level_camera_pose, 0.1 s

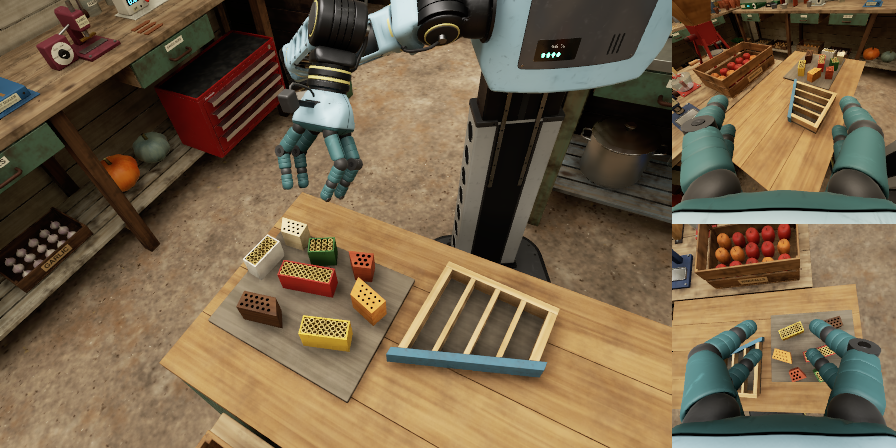R -87 435 444, -25 78 -57, -84 12 54, 54, tips 19 -36 131, 19 34 131, -19 34 131, -19 -34 131. L 493 484 299, -93 36 -5, -1 12 99, 112, tips 19 66 131, 19 -66 131, -19 -66 131, -19 66 131. Base. Camera 824, -10 76 64, 99 13 0
R478609361475578443416512554054t500500500i500500500m500500500r500500500 L623621325407536495499512599112t500500500i500500500m500500500r500500500 B500500500

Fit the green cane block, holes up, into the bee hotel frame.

R473624364469584456433514573062t500497500i500505500m500505500r500495500
